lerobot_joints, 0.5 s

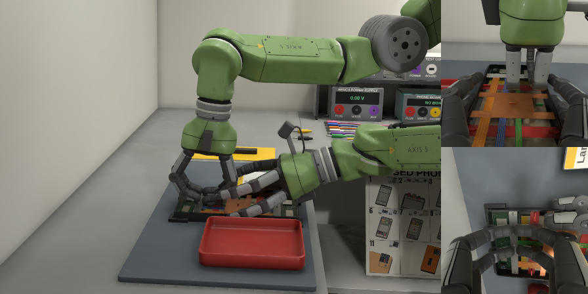R joints -18 1 44 48 145 104 -14, 542 -57 17, 12 0 -99, -99 1 -12, 0, tips 18 -9 129, 18 6 129, -18 10 133, -18 -8 130. L joints -54 -19 28 67 88 61 -15, 489 -41 37, 94 0 -34, 0 -100 0, 97, tips 18 57 147, 18 -56 147, -18 -69 144, -18 66 145. Torso joints 763. Base. Camera 428 1026 379, 7 -97 -24, -100 -8 1
{"right_j1.pos": -18.0, "right_j2.pos": 1.0, "right_j3.pos": 44.3, "right_j4.pos": 47.5, "right_j5.pos": 144.9, "right_j6.pos": 104.4, "right_j7.pos": -14.4, "right_grip.pos": 0, "right_thumb_x.pos": 18.4, "right_thumb_y.pos": -8.6, "right_thumb_z.pos": 128.6, "right_index_x.pos": 18.4, "right_index_y.pos": 5.9, "right_index_z.pos": 128.6, "right_middle_x.pos": -18.4, "right_middle_y.pos": 9.7, "right_middle_z.pos": 132.7, "right_ring_x.pos": -18.4, "right_ring_y.pos": -7.9, "right_ring_z.pos": 130.3, "left_j1.pos": -54.2, "left_j2.pos": -19.2, "left_j3.pos": 28.4, "left_j4.pos": 67.2, "left_j5.pos": 88.5, "left_j6.pos": 61.1, "left_j7.pos": -14.8, "left_grip.pos": 77, "left_thumb_x.pos": 18.4, "left_thumb_y.pos": 56.7, "left_thumb_z.pos": 147.1, "left_index_x.pos": 18.4, "left_index_y.pos": -55.9, "left_index_z.pos": 147.0, "left_middle_x.pos": -18.4, "left_middle_y.pos": -69.1, "left_middle_z.pos": 143.8, "left_ring_x.pos": -18.4, "left_ring_y.pos": 66.1, "left_ring_z.pos": 144.7, "t1.pos": 762.9, "forward.pos": 0.0, "left.pos": 0.0, "turn_left.pos": 0.0}

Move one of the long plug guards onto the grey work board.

{"right_j1.pos": -17.9, "right_j2.pos": 0.3, "right_j3.pos": 46.3, "right_j4.pos": 48.3, "right_j5.pos": 143.9, "right_j6.pos": 107.1, "right_j7.pos": -15.9, "right_grip.pos": 0, "right_thumb_x.pos": 18.4, "right_thumb_y.pos": -8.0, "right_thumb_z.pos": 130.0, "right_index_x.pos": 18.4, "right_index_y.pos": 5.1, "right_index_z.pos": 129.8, "right_middle_x.pos": -18.4, "right_middle_y.pos": 4.9, "right_middle_z.pos": 128.2, "right_ring_x.pos": -18.4, "right_ring_y.pos": -4.7, "right_ring_z.pos": 128.8, "left_j1.pos": -54.0, "left_j2.pos": -18.5, "left_j3.pos": 27.5, "left_j4.pos": 66.2, "left_j5.pos": 88.2, "left_j6.pos": 60.6, "left_j7.pos": -13.1, "left_grip.pos": 77, "left_thumb_x.pos": 18.4, "left_thumb_y.pos": 56.6, "left_thumb_z.pos": 147.1, "left_index_x.pos": 18.4, "left_index_y.pos": -56.3, "left_index_z.pos": 146.9, "left_middle_x.pos": -18.4, "left_middle_y.pos": -15.2, "left_middle_z.pos": 142.9, "left_ring_x.pos": -18.4, "left_ring_y.pos": 15.4, "left_ring_z.pos": 143.3, "t1.pos": 762.5, "forward.pos": 0.0, "left.pos": 0.0, "turn_left.pos": 0.0}
